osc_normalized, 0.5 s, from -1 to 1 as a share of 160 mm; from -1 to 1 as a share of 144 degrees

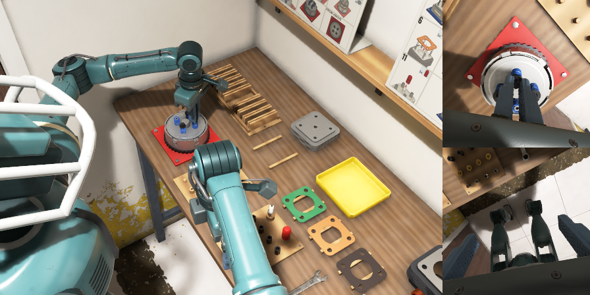R 349 -49 288, 0 0 -100, 0 -100 0, 110. L 439 444 102, 0 1 -100, -73 -68 -1, 9. Base. Camera 214 -482 1047, 21 63 -75, 95 -32 0

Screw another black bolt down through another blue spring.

[0.000, 0.000, 0.000, 0.000, 0.000, 0.000, -1.00, -0.003, 0.002, -0.024, 0.001, 0.002, -0.128, 1.00, 0.000, 0.000, 0.000]
